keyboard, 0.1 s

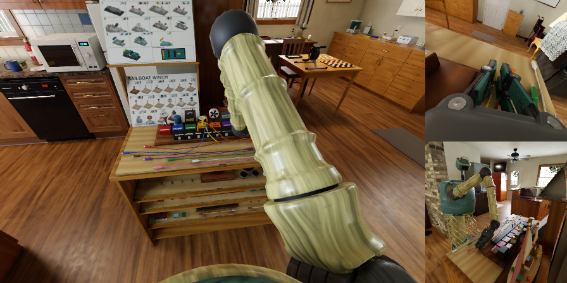R 347 578 753, 91 36 20, 21 1 -98, 11. Base. Head -29 39. Camera 619, 0 64 77, 100 0 0

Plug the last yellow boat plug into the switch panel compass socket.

> a2 r7 j1 x11
